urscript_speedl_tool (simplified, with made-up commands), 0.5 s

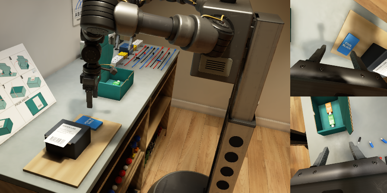R -86 492 1489, -12 89 -45, -96 1 27, 66. L -173 557 968, 0 100 0, -8 0 -100, 78. Base. Camera 663, 4 47 88, 100 -8 0

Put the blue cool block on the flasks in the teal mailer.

right: speedl(in_tool([0.000, 0.000, 0.000, 0.00, 0.00, 0.00]), a=5)
right: rq_move(103)
left: speedl(in_tool([-0.004, 0.080, 0.076, 0.01, 0.00, 0.58]), a=5)
left: rq_move(74)
set_base([0.000, 0.000, 0.000])
